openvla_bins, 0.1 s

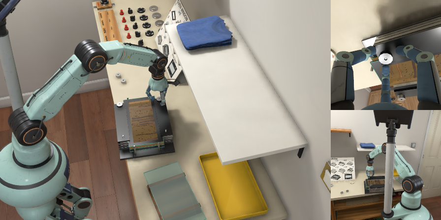R -29 -55 1966, 3 68 73, -62 59 -52, 46, tips 0 -31 146, 27 16 147, -27 15 146. Base. Camera 1491, -3 -68 -73

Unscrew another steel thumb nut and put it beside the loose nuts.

128 128 128 128 128 128 71 128 132 128 125 126 128 131 126 128 128 128 128
